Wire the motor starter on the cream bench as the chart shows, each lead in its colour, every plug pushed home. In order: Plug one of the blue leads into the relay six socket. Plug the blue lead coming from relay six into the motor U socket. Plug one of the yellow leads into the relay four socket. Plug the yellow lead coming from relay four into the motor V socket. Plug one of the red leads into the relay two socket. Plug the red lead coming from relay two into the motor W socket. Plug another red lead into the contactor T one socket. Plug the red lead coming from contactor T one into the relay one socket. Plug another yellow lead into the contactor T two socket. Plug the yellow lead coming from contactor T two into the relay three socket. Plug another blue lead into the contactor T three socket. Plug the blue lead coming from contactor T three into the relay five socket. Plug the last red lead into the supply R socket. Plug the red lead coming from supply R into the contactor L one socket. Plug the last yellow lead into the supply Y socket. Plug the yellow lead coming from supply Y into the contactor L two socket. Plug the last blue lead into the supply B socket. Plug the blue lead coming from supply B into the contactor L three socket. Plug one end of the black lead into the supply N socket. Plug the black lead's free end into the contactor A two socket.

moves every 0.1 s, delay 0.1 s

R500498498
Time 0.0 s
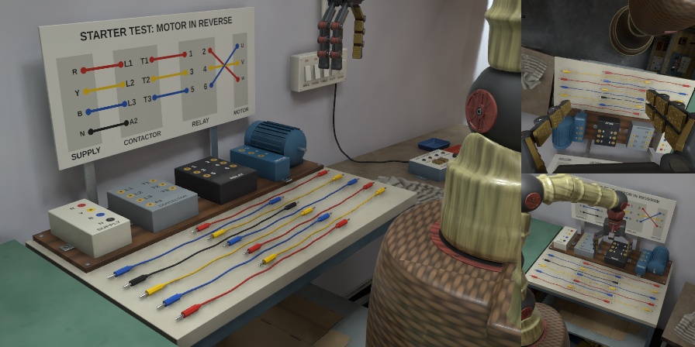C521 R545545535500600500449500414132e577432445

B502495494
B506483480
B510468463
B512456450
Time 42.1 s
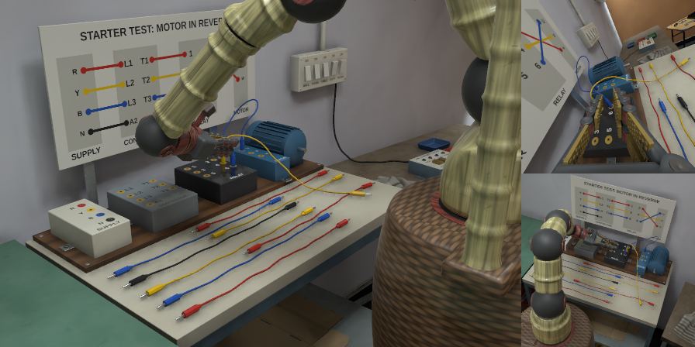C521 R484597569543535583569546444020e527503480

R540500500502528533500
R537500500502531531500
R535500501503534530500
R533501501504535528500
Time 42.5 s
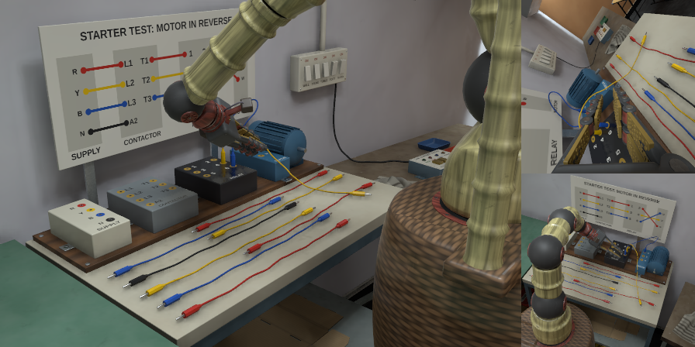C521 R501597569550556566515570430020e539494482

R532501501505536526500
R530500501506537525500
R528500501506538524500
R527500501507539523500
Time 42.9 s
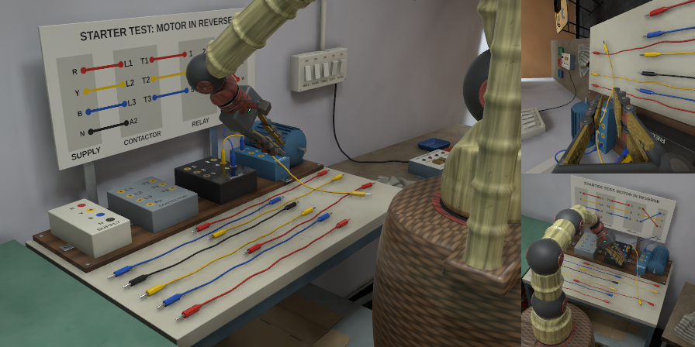C521 R514599569553572544453568444020e547490486

R527501502507539521500
R527501503507540519500
R526501503507540518500
R525501504507541517500
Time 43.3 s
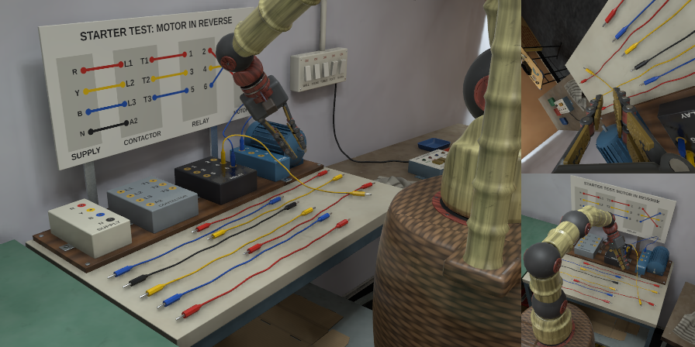C521 R524600570547585523414550491020e555487489

R526501504507541515500
R526501505507542514500
R526501505507542512500
R526501505507542511500
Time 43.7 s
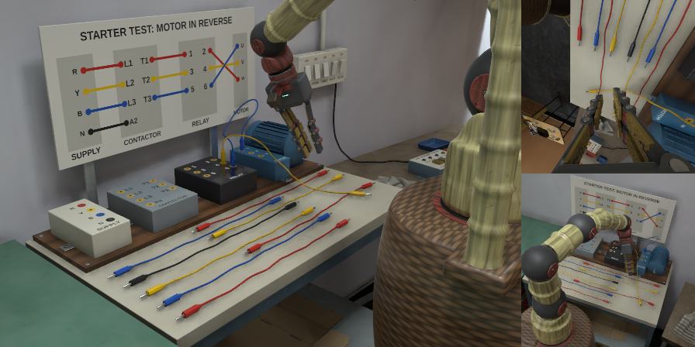C521 R535601572535593507418528549020e564485492

R528502506507542511500
R530503506507542510500
R533505506506541510500
R535508506506539509500
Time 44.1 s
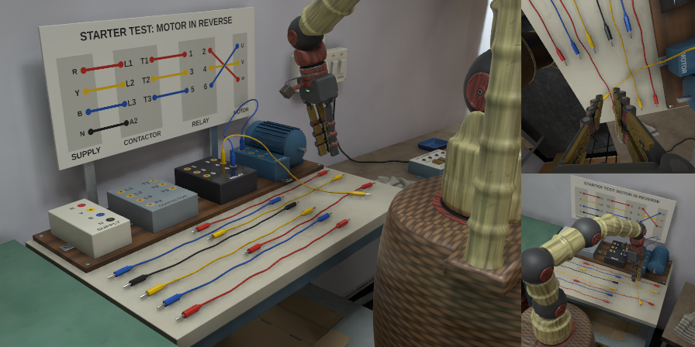C521 R546602575521598498460510591020e573484493

R534514505505535508500
R528520504504528506500
R516524502503516503500
R505525500502506501500
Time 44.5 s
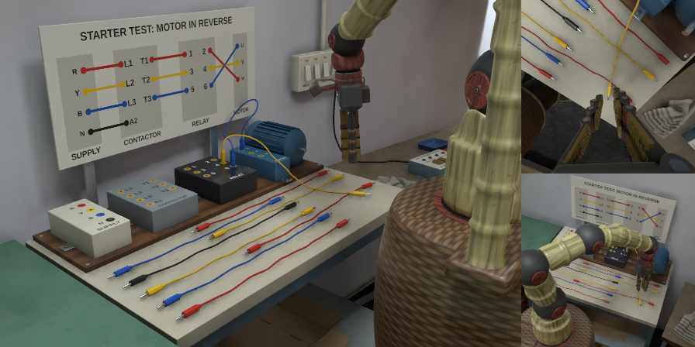C521 R560609577507600497510502599020e581485493

R500522498
R500516498
R500507499
hold
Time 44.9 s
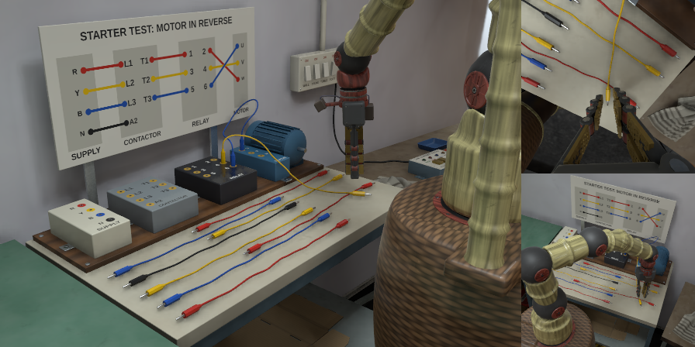C521 R561618578506600498516501599020e581489496

hold
hold
hold
hold
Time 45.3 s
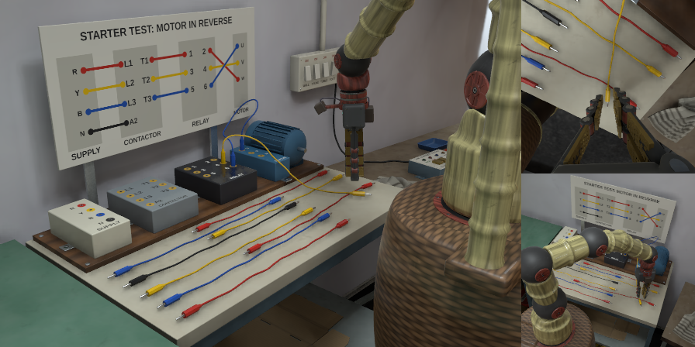C521 R561619578507600499515500599020e581489496

R500498498
R499498497
hold
hold
hold
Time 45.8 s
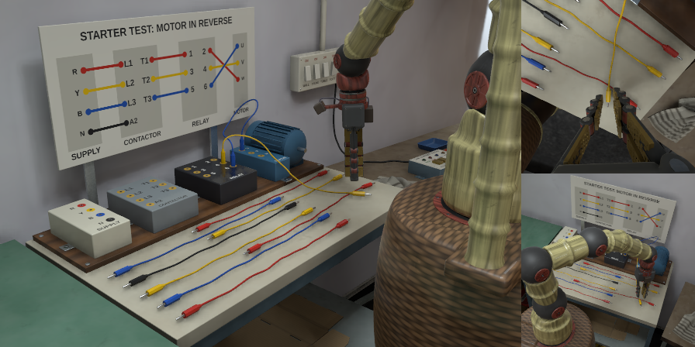C521 R561619577507600499515500599020e581489496

R502504498500502500500
R503510498500505499500
R503513498500506499500
R502513499500506499500
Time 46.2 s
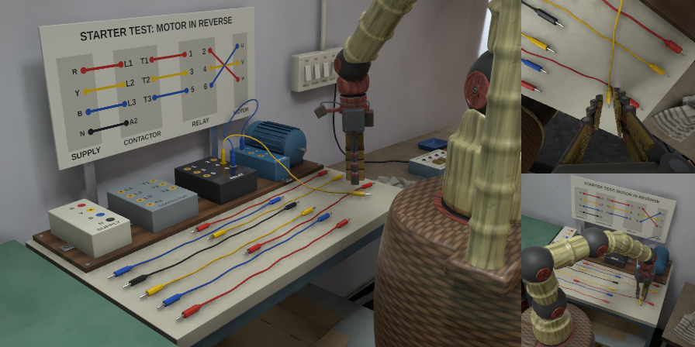C521 R562622577507600498520500598020e580490497

R501512499
R500511499
R500510499
R500508498
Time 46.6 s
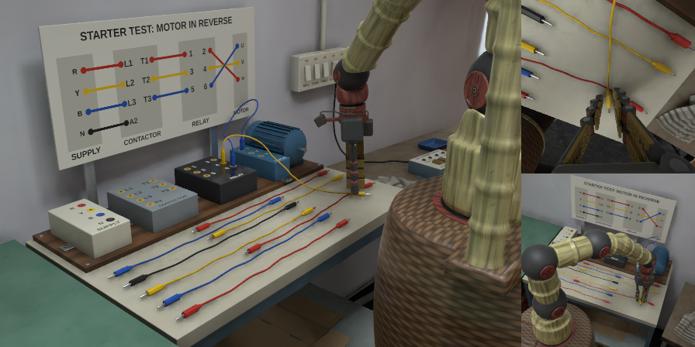C521 R562628577508600497524501597020e580493500

R500506498
R500503499
hold
hold
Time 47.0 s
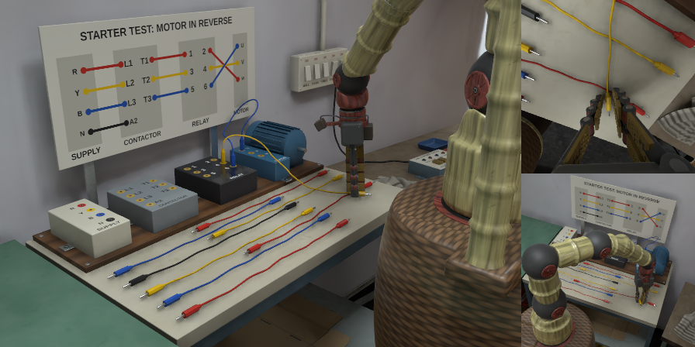C521 R562630578508600498524500597019e579494501

R500502498500500500480
hold
hold
hold
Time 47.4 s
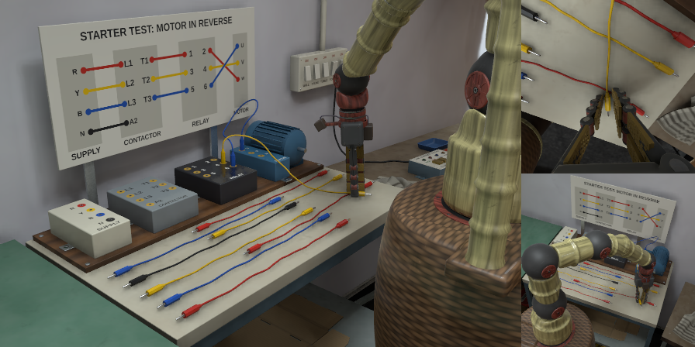C521 R562630578508600499524499597019e579494501

hold
hold
hold
hold
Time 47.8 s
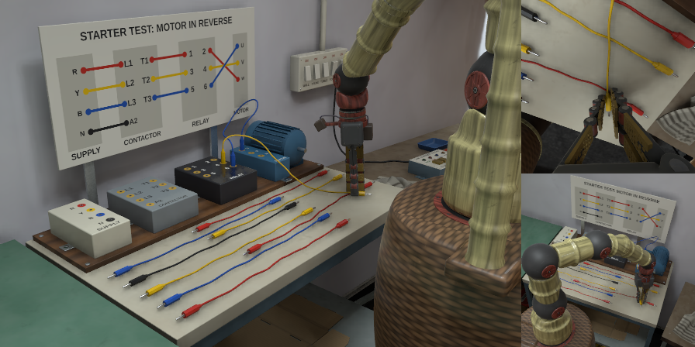C521 R562630578508600499524499597011e579494501

hold
hold
R500488496
R499474496498500502500
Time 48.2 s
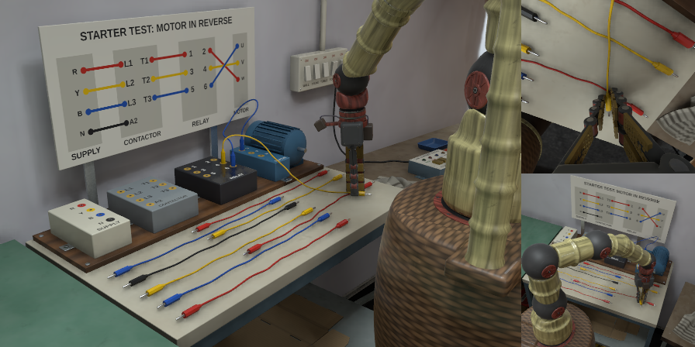C521 R562630578508600498524500597011e579494501

R497459501495501508500
R495454503489503514500
R488458508487506520500
R479468512488510524500
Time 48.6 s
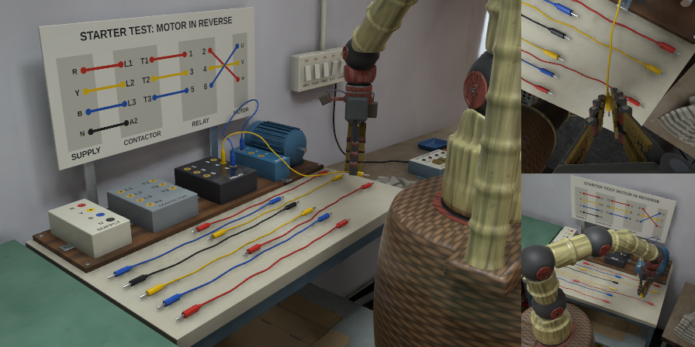C521 R560614578494599489526512596011e582488500

R475476514491514527500
R474482513495516528500
R475485511500516529500
R474487510504515530500
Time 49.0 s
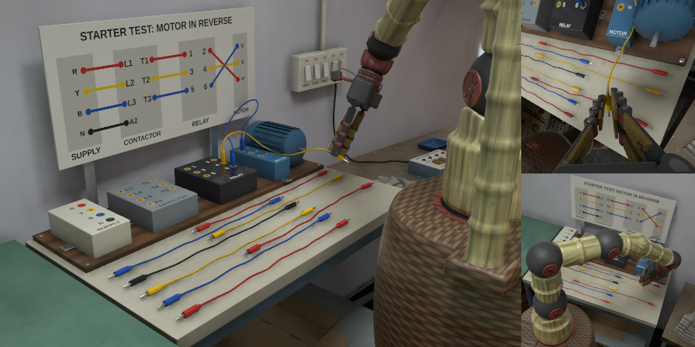C521 R550606585455588484535534587011e588488507

R473489509508514530500
R472491509511513529500
R472492510515513528500
R471492511517514526500
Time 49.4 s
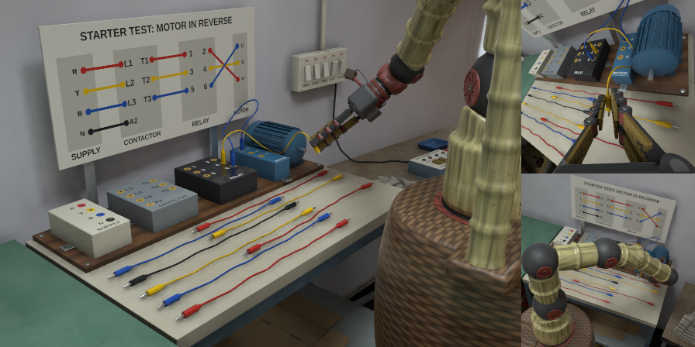C521 R538602589422563505536538585011e593493503

R469493511520515522500
R467494512521515519500
R465495515522514516500
R462496519523514512500
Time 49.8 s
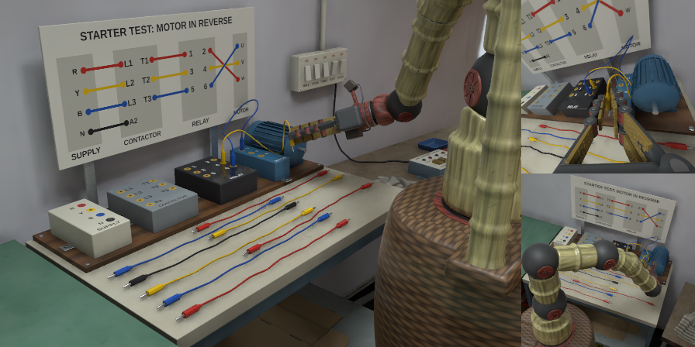C521 R525600595412531535544526586011e591497503

R460497522521516507500
R462498524518518504500
R466499522514518501500
R472501519510516499500
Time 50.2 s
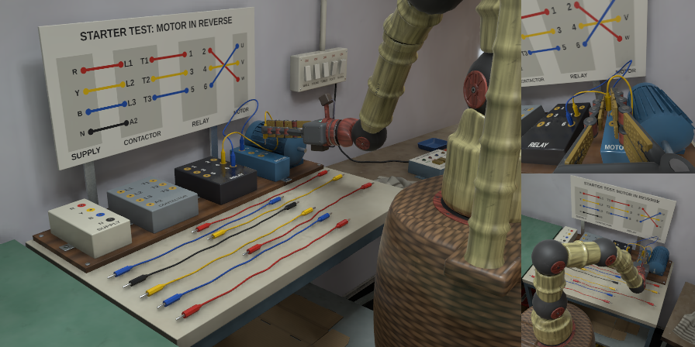C521 R508599605420510560561507579011e580504507

R480505515505511498500
R487509511
R494510505
R499510501
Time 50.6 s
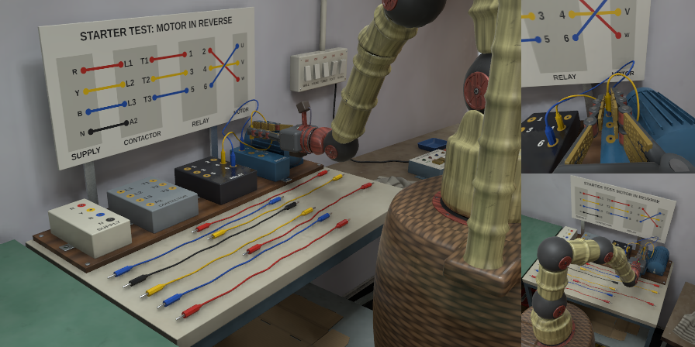C521 R500603612429508570570501571011e572510508

R500505499
Re486487532
R500498498
Re487485531
